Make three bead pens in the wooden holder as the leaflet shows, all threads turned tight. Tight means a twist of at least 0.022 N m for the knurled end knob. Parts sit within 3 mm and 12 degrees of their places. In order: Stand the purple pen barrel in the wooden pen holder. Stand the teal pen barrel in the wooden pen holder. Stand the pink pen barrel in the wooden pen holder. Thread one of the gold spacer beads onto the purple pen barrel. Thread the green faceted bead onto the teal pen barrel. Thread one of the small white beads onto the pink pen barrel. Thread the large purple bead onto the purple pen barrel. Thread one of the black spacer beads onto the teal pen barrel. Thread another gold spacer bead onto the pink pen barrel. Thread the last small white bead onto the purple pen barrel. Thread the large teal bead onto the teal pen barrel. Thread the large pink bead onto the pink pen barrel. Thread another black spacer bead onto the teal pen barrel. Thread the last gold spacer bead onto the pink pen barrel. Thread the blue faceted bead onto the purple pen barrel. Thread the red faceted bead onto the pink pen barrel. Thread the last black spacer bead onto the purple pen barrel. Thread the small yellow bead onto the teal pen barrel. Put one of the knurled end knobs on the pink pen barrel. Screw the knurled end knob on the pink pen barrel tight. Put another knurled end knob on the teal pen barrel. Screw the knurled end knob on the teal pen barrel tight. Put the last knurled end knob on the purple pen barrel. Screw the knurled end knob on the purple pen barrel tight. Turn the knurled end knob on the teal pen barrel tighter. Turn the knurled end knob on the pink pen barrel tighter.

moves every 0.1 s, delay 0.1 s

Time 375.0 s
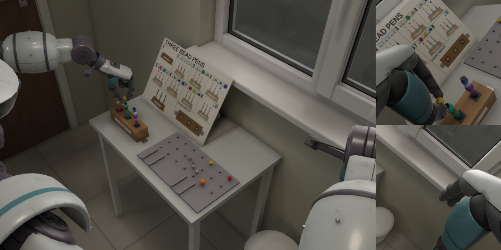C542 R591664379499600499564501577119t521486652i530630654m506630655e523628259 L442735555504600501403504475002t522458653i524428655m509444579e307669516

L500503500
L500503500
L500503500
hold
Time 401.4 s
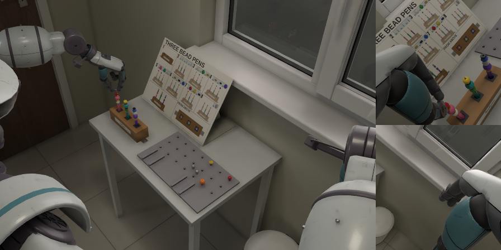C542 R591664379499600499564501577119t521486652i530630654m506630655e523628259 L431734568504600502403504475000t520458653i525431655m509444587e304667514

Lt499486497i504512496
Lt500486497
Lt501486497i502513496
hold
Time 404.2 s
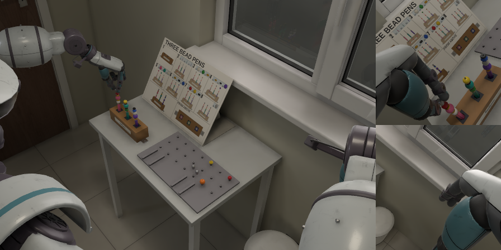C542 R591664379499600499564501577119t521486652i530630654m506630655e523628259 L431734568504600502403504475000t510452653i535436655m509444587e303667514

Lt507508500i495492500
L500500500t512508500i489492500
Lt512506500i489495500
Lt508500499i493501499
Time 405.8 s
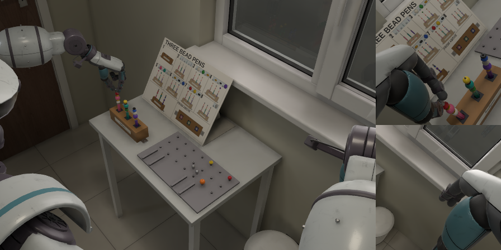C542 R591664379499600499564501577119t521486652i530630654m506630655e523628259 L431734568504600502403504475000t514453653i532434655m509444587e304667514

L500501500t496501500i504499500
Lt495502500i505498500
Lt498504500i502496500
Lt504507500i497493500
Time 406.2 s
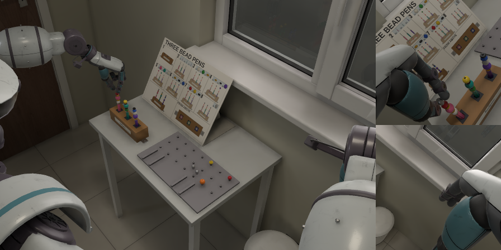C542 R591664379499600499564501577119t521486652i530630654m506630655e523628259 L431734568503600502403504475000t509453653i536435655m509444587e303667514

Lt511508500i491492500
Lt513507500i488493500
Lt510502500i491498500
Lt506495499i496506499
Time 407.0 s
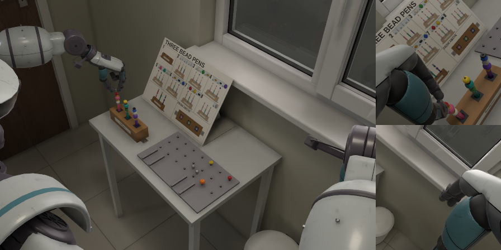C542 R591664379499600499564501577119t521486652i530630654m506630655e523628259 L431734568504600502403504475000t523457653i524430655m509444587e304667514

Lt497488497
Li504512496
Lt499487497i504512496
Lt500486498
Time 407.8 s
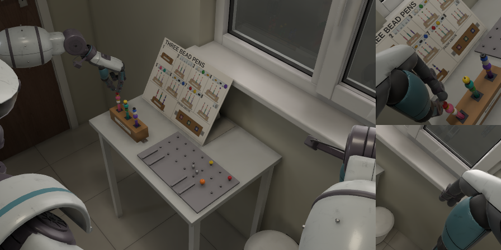C542 R591664379499600499564501577119t521486652i530630654m506630655e523628259 L431734568504600502403504475000t513452653i532435655m509444587e303667514

Lt494505500i506493501
Lt494507501
Lt500508500i500491501
Lt508509500i493492500
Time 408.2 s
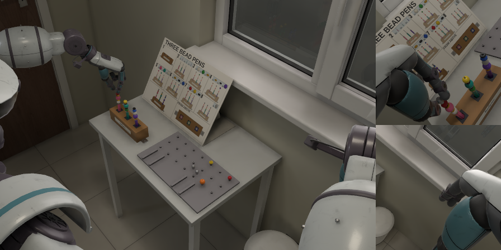C542 R591664379499600499564501577119t521486652i530630654m506630655e523628259 L431734568504600502403504475000t510452653i536436654m509444587e303667514

Lt513508500i488492500
Lt511504500i489496500
Lt507498499i494503499
Lt504490498i499510498
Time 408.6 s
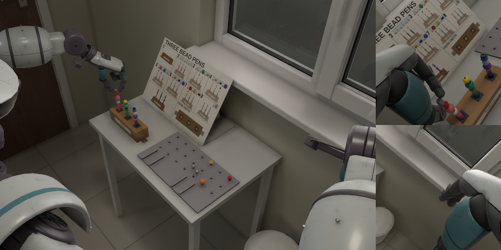C542 R591664379499600499564501577119t521486652i530630654m506630655e523628259 L431734568504600502403504475006t520462653i527426655m509444587e304667514

Lt502487497i501514497
Lt499488498i502512498
hold
L500501500t498488497
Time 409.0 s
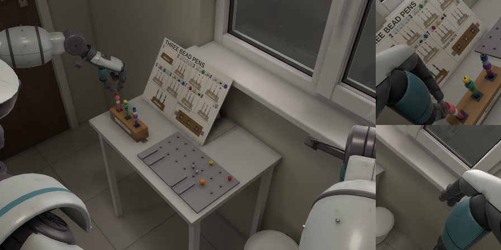C542 R591664379499600499564501577119t521486652i530630654m506630655e523628259 L431734568504600502403504475000t523458653i524430655m509444587e304667514

Lt498487497i503512496
Li504512496
Lt499486497i504512496
Lt500486497i503513496
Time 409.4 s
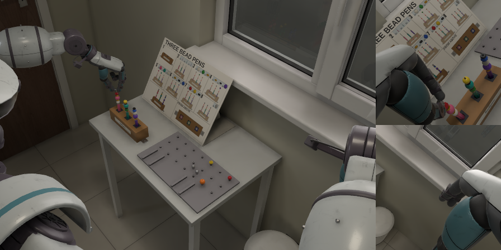C542 R591664379499600499564501577119t521486652i530630654m506630655e523628259 L431734568504600502403504475000t518457653i528431655m509444587e304667514

Lt501486498
Li500512496
Lt498499500i503501500
Lt496502500i505498500
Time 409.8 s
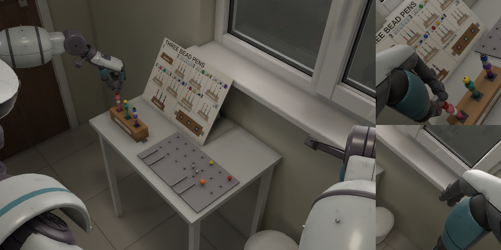C542 R591664379499600499564501577119t521486652i530630654m506630655e523628259 L431734568504600502403504475000t512452653i533435655m509444587e304667514

Lt496503500i505497500
Lt499505500i501495500
Lt505508500i495493500
Lt511508500i489492500
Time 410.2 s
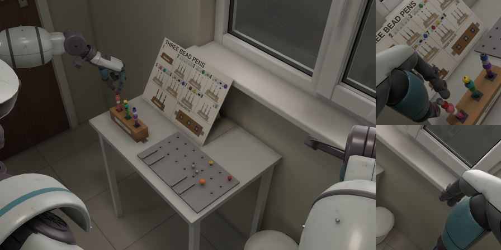C542 R591664379499600499564501577119t521486652i530630654m506630655e523628259 L431734569503600502403504475000t508454653i537433655m509444587e304667514

Lt513506500i489494500
Lt509501500i492500500
Lt505493499i497507499
Lt503488498i501513498
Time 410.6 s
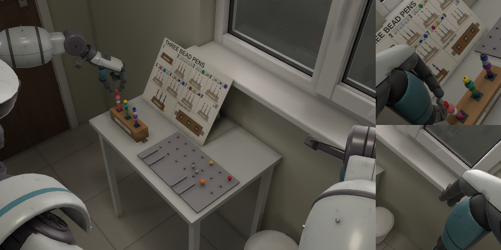C542 R591664379499600499564501577119t521486652i530630654m506630655e523628259 L431734568504600502403504475006t521461653i525426655m509444587e304667514

Lt499487497i502513497
Li502512497
Li502512496
Lt499488497i503512496
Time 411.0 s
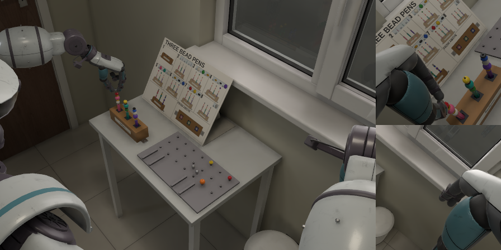C542 R591664379499600499564501577119t521486652i530630654m506630655e523628259 L431734568504600502403504475000t521458653i525430655m509444587e304667514

Lt499487497i504512496
Lt499486497i504512496
Lt499486497i503512496
Lt500486498i502513497
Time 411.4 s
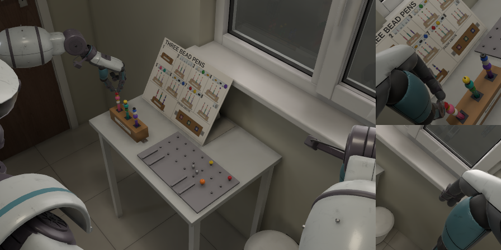C542 R591664379499600499564501577119t521486652i530630654m506630655e523628259 L431734568504600502403504475000t517456653i529431655m509444587e304667514

Lt502487498
Lt498497500i503503500
Lt497500500i504500500
Lt495502500i505498500
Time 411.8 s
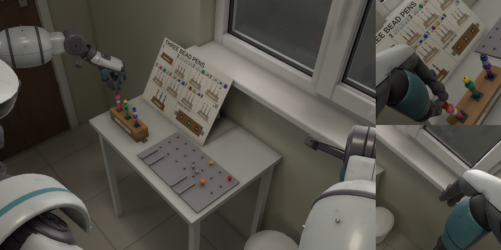C542 R591664379499600499564501577119t521486652i530630654m506630655e523628259 L431734568504600502403504475000t512452653i533435655m509444587e304667514

Lt498503500i503496500
Lt503506500i498493500
Lt510508500i492492500
Lt513508500i488493500
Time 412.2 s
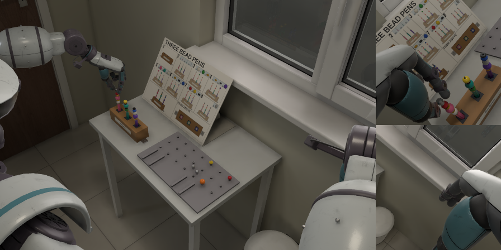C542 R591664379499600499564501577119t521486652i530630654m506630655e523628259 L431734569504600502403504475000t508454653i537433655m509444587e304667514

Lt510504500i490497500
Lt506497499i495504499
Lt503489498i500511498
Lt502486497i502514497
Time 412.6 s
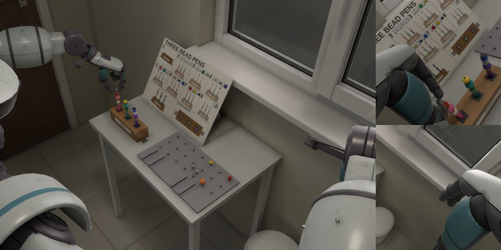C542 R591664379499600499564501577119t521486652i530630654m506630655e523628259 L431734568504600502403504475005t522461653i525427655m509444587e304667514

Lt499488498i502512497
Lt498489497
hold
Lt498488497i503512496
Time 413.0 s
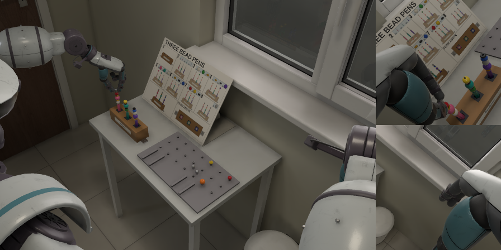C542 R591664379499600499564501577119t521486652i530630654m506630655e523628259 L431734568504600502403504475000t522457653i525430655m509444587e304667514

Lt498487497i504513496
Lt498486497i504513496
Lt500486498i503513496
Li501513496
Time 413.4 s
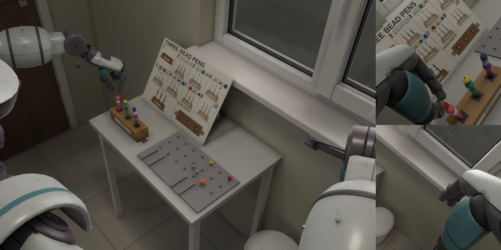C542 R591664379499600499564501577119t521486652i530630654m506630655e523628259 L431734568504600502403504475000t516455653i530432655m509444587e304667514

Lt503487498
Lt498499500i503501500
Lt496502500i505498500
Lt496504500i504497500
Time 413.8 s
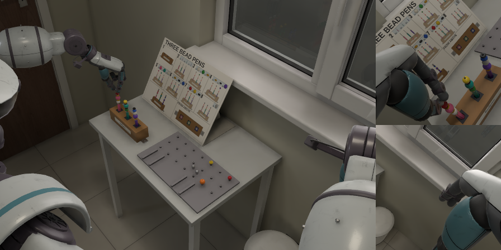C542 R591664379499600499564501577119t521486652i530630654m506630655e523628259 L431734568504600502403504475000t511451653i534436655m509444587e304667514

L500501500t500506500i500494500
Lt506508500i494492500
Lt512508500i489492500
Lt512506500i489495500
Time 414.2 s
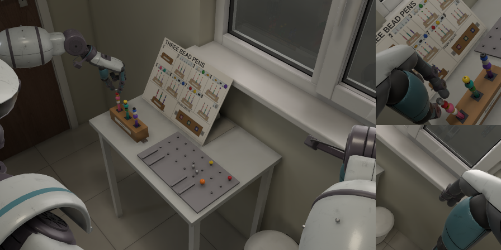C542 R591664379499600499564501577119t521486652i530630654m506630655e523628259 L431734568504600502403504475000t509455653i536432655m509444587e304667514

Lt508500500i493501500
Lt504492499i498509499
Lt502486497i501514497
Lt499488497i502513497
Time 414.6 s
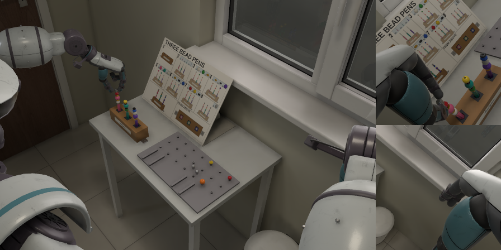C542 R591664379499600499564501577119t521486652i530630654m506630655e523628259 L431734568504600502403504475003t522459653i524428655m509444587e303667514

Lt499489497
Lt499488497i503511496
Lt499488497i504512496
Lt499487497
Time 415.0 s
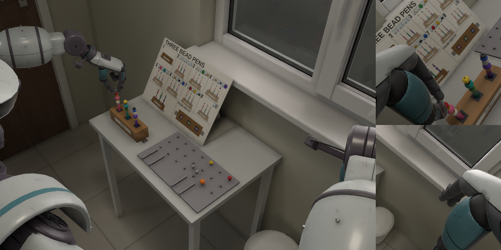C542 R591664379499600499564501577119t521486652i530630654m506630655e523628259 L431734568504600502403504475000t520458653i525431655m509444587e304667514

Lt499486497i503512496
Lt500486498i503512497
Lt501486498i502513497
Lt502487498
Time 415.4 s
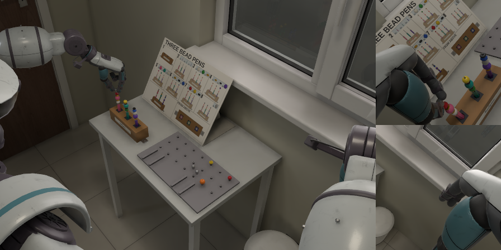C542 R591664379499600499564501577119t521486652i530630654m506630655e523628259 L431734568504600502403504475000t515455653i531433655m509444587e303667514

Lt497498500i502502500
Lt496501500i504499500
Lt495503500i505498500
Lt498504500i502496500
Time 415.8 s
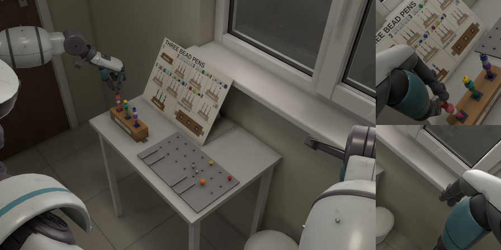C542 R591664379499600499564501577119t521486652i530630654m506630655e523628259 L431734568504600502403504475000t511452653i535435656m509444587e303667514

Lt504507500i497493500
Lt511508500i491492500
Lt513507500i488493500
Lt510502499i491498499
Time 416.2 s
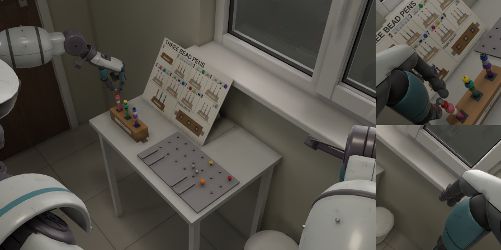C542 R591664379499600499564501577119t521486652i530630654m506630655e523628259 L431735568504600502403504475001t513458653i533429655m509444587e303667514

Lt506495499i496506499
Lt503489498i500512498
Lt501487498i501513497
Lt498489498i501512497
